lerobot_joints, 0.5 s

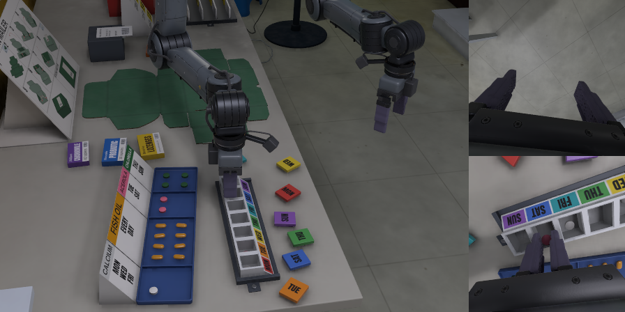R joints -13 -2 24 112 21 -99 97, 305 -411 845, 0 0 -100, 63 -78 0, 15. L joints 22 -10 -34 78 21 -102 15, 493 -17 905, 0 0 -100, 0 100 0, 94. Torso joints 525. Base. Camera 925 -1209 1669, -49 64 -59, 80 61 0
{"right_j1.pos": -13.5, "right_j2.pos": -2.4, "right_j3.pos": 23.6, "right_j4.pos": 111.6, "right_j5.pos": 20.8, "right_j6.pos": -99.0, "right_j7.pos": 97.2, "right_grip.pos": 16, "left_j1.pos": 22.2, "left_j2.pos": -10.2, "left_j3.pos": -34.4, "left_j4.pos": 77.5, "left_j5.pos": 21.3, "left_j6.pos": -102.2, "left_j7.pos": 14.6, "left_grip.pos": 100, "t1.pos": 525.4, "forward.pos": 0.0, "left.pos": 0.0, "turn_left.pos": 0.0}

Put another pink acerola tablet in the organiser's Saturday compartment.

{"right_j1.pos": -13.5, "right_j2.pos": -2.4, "right_j3.pos": 23.6, "right_j4.pos": 111.6, "right_j5.pos": 20.8, "right_j6.pos": -99.0, "right_j7.pos": 97.2, "right_grip.pos": 27, "left_j1.pos": 22.2, "left_j2.pos": -10.2, "left_j3.pos": -34.4, "left_j4.pos": 77.5, "left_j5.pos": 21.3, "left_j6.pos": -102.2, "left_j7.pos": 14.6, "left_grip.pos": 100, "t1.pos": 525.4, "forward.pos": 0.0, "left.pos": 0.0, "turn_left.pos": 0.0}
